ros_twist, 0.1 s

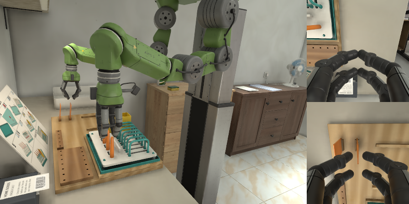R 550 -400 941, 6 0 -100, -100 -2 -6, 16, tips 19 -16 147, 18 16 147, -18 15 147, -18 -16 147. L 512 287 1015, 0 0 -100, 1 100 0, 0, tips 19 6 146, 18 -7 146, -18 -6 146, -18 7 146. Base. Camera 653 816 1274, -45 -85 -28, -89 45 7

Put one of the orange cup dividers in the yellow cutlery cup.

right_twist: {linear: {x: 0.002, y: -0.010, z: -0.056}, angular: {x: -0.02, y: -0.01, z: -0.04}}
right_gripper: {position: 0.015}
right_thumb: {thumb_x: 0.000, thumb_y: 0.000, thumb_z: 0.000}
right_index: {index_x: 0.000, index_y: 0.000, index_z: 0.000}
right_middle: {middle_x: 0.000, middle_y: 0.000, middle_z: 0.000}
right_ring: {ring_x: 0.000, ring_y: 0.000, ring_z: 0.000}
left_twist: {linear: {x: 0.000, y: 0.000, z: 0.000}, angular: {x: 0.00, y: 0.00, z: 0.00}}
left_gripper: {position: 0.000}
left_thumb: {thumb_x: 0.000, thumb_y: 0.000, thumb_z: 0.000}
left_index: {index_x: 0.000, index_y: 0.000, index_z: 0.000}
left_middle: {middle_x: 0.000, middle_y: 0.000, middle_z: 0.000}
left_ring: {ring_x: 0.000, ring_y: 0.000, ring_z: 0.000}
cmd_vel: {linear: {x: 0.000, y: 0.000}, angular: {z: 0.00}}
